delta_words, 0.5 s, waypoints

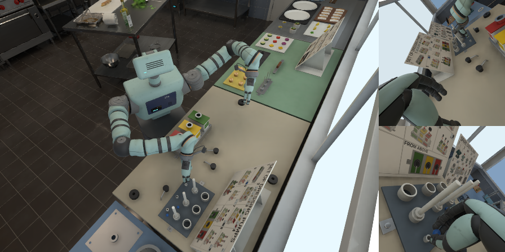R -70 949 455, 0 100 0, -24 0 -97, 7, tips 13 30 104, 20 48 105, 5 49 105. L 246 769 807, 0 100 0, 15 0 99, 46, tips 13 -10 104, 20 -68 106, 5 -68 105. Base. Camera 1019, -5 77 64, 100 7 0

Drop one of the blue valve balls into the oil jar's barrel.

R left 26 up 85 away 91 ccw 35 close 7t501508497i499496499m500495499 L right 0 tipaway 0 close 1t500500500i500500500m500500500 B500500500
